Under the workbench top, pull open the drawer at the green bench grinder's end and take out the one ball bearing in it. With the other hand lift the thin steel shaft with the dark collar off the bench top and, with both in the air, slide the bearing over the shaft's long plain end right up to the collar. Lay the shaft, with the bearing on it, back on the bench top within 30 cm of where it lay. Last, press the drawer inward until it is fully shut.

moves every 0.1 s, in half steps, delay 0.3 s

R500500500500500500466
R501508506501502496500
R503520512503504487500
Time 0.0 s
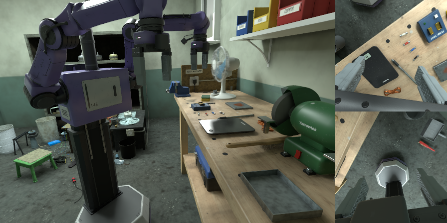C518 R490518377500600500435500424094e413479405 L541518481500600500565500576094e458467489

R505538521504506474500
R505550528504510466500
R504560534504512460500
R507562535506512457500
R509562537507512455500
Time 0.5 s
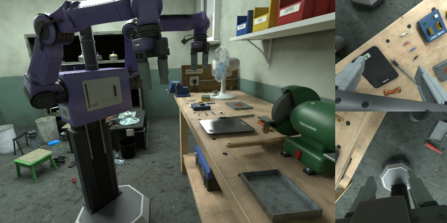C518 R491521379507600501433506426060e408475406 L542518481500600500565500576094e458467489

R511562534507512455500 L500500500
R514562530507512455500
R519560524508510457500
R527558518510510456500
R534556510512508456500
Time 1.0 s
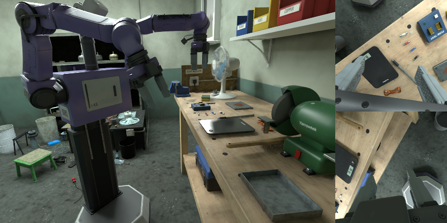C518 R493536388542591503433533433060e394466410 L541518481500600500565500576094e458467489

R540556502512508456500
R544554495512506456500
R549554490513504455500
R552554485513504455500
R554560484515504455500
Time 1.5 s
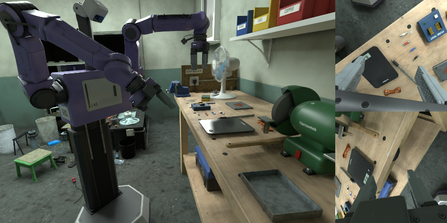C518 R500549391569572506445558441060e389467400 L541518481500600500565500576094e458467489

R554568486518506456500
R550580494523508459500
R546590501528508462500
R540602511530510465500
R535612518533510469500
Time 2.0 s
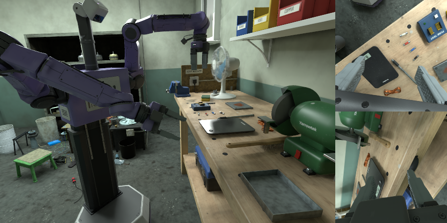C518 R511563389589544510466580450060e391493370 L541518481500600500565500576094e458467489

R530620528534510473500
R525624533535510475500e498710540
R521624536535510477500
R521624536536510479500
R527616532532508481500
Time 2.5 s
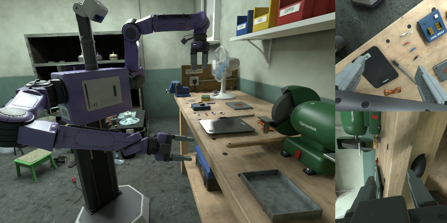C518 R520586393598519511485595472060e392541360 L541518481500600500565500576094e458467489

R536598530528506487500
R549568523518504491500
R560542518511502495500
R566522510
R570510507
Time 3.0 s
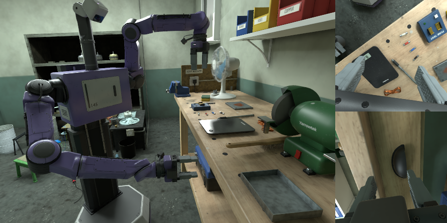C518 R527609401600502508499600496060e396574376 L541518481500600500565500576094e458467489

R567506504
R561504503
R544502501
R523502502
hold
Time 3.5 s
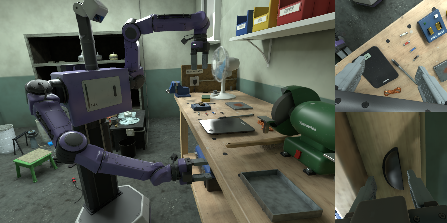C518 R541613403600499507501600500060e412573388 L541518481500600500565500576094e458467489

hold
hold
R500500498500500500460
R500500500500500500460
R500500500500500500460
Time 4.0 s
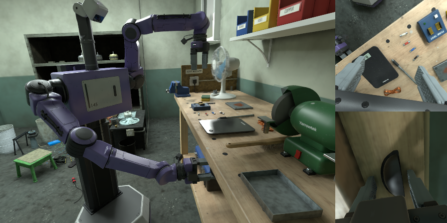C518 R546613403600500507500600500060e418571393 L541518481500600500565500576094e458467489

R500496500500500500490
R500496500500500500490
R500496500500500500490
hold
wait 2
R487498499
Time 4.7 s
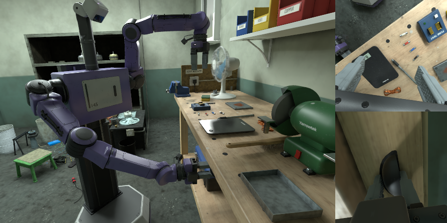C518 R546613403600500507500600500033e418571393 L541518481500600500565500576094e458467489

R468498498e463516468
R445498495e438524452
R424498494
R402496494
R386496491
R378496492
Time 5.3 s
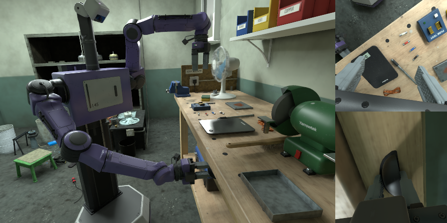C518 R543613403600501507499600500033e414573390 L543518481499600500565500576094e458467489

R374496491e385508447
R374496491
R372496491
R372496491
R372496491e396478471
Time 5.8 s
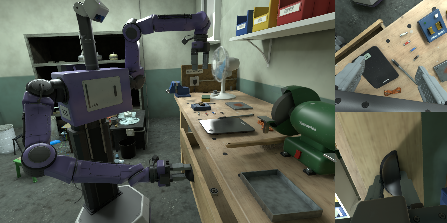C518 R516613401600501507499600500033e390577376 L542518481500600500565500576094e458466489

R374496491e398474478
R374496491
R372496491
R372496491
R374496493
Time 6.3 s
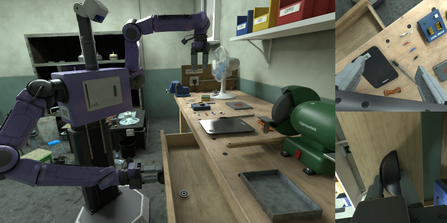C518 R487613399600501507499600500033e366574368 L542518481500600500565500576094e458467489

R378496492
R395496494
R418496496
R450496498
R475496500
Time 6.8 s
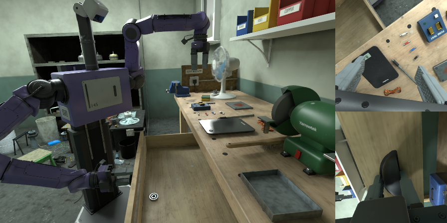C518 R459613397600500508500600500033e346563365 L542518481500600500565500576094e458467489

hold
hold
hold
R498496500500502500517 L502504501500506500460
L508508500500512500460
